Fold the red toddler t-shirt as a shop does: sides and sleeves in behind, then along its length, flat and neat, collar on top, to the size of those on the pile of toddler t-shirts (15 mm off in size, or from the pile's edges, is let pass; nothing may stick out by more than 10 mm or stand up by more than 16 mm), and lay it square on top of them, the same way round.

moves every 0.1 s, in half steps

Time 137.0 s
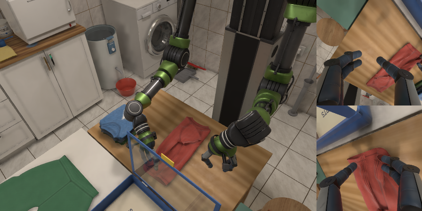C545 R483716381513591462448539576055t500463646i512536647m488535647e515652485 L545688359500600500401500515033t500526646i512475646m488476646e608658425

hold
hold
R500500500498500502500
R500500496496500504500
R501500492493500507500
R501498490493500507500
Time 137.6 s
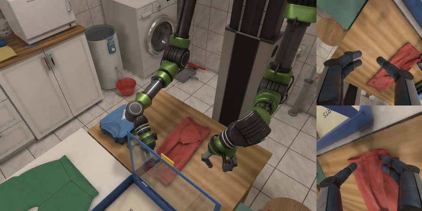C545 R483717380511591460447540575055t500463646i512536647m488535647e515652485 L545688359500600500401500515033t500526646i512475646m488476646e608658425

R501498490491500507500
R501498490491500509500
R499498488491500509500
R499498488491500509500
R499498486491500509500
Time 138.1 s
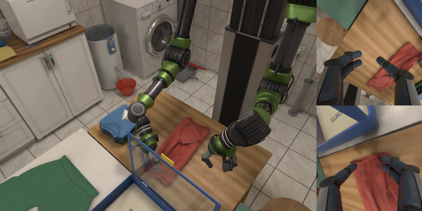C545 R482717377506589454444541572055t500463646i512536647m488535647e516652485 L545688359500600500401500515033t500526646i512475646m488476646e608658425

R499498486489500509500
R499498486491500509500
R497500486491500509500
R497500486491500509500
R497498486491500509500
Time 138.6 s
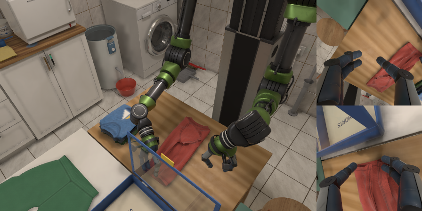C545 R482717374500585448442542569055t500463646i512536647m488535647e517652485 L545688359500600500401500515033t500526646i512475646m488476646e608658425

R497498486493500507500
R499498488493500507500
hold
hold
hold
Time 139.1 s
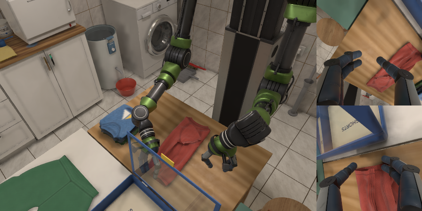C545 R481717371496583444440543567055t500463646i512536647m488535647e517652484 L545688359500600500401500515033t500526646i512475646m488476646e608658425

hold
R500498500
R500492502500500498500
R498482502502500498500
R495472509506500495500i500501500m500501500
R489464515509500491500
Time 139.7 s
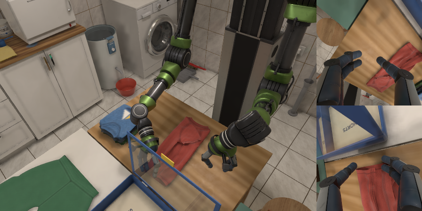C545 R480714371498584446441543568056t500463646i512536647m488536647e517652484 L545688359500600500401500515033t500526646i512475646m488476646e608658425

R484462526511500489500t500499500
R481466534513500487500
R480472542513500487500t500498500i500501500m500501500
R480478548513500489500t500499500
R481482550511500491500m500501500
